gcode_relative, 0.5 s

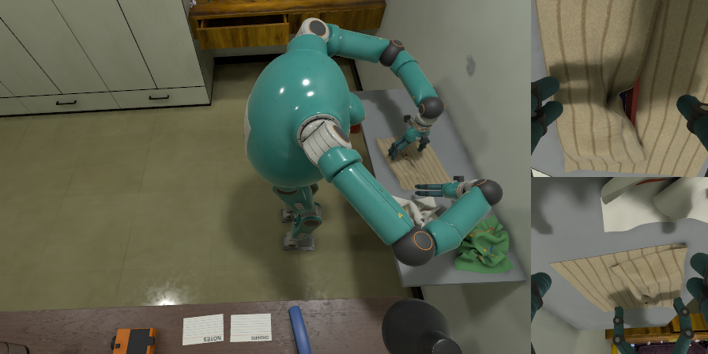R 447 -234 903, -1 53 -85, -100 0 1, 119, tips 0 -69 145, 12 68 147, -12 67 147. L 397 -47 873, 0 -2 -100, 98 22 0, 100, tips 0 59 145, 12 -58 147, -12 -58 147. Base. Camera -124 -741 1840, -3 53 -85, 100 -2 -5

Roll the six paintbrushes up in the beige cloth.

T1 G91 G1 X0.0 Y0.0 Z0.0 A0.0 B0.0 C0.0 S118.8
T2 G91 G1 X-0.1 Y0.1 Z-12.7 A0.0 B-0.5 C0.0 S100.7
